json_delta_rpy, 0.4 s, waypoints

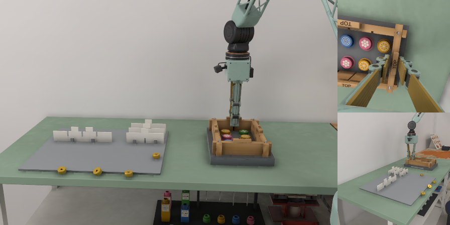R 626 -287 78, 0 0 -100, 62 -79 0, 27. Base. Camera -93 950 530, 62 -73 -29, -76 -65 0

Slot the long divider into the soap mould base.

{"arm": {"position": {"x": 0.3, "y": 0.6, "z": 29.2}, "rotation": {"roll": 0.1, "pitch": -0.1, "yaw": 0.0}}, "base": {"forward": 0.1, "left": 0.0, "turn_left": 0.0}}
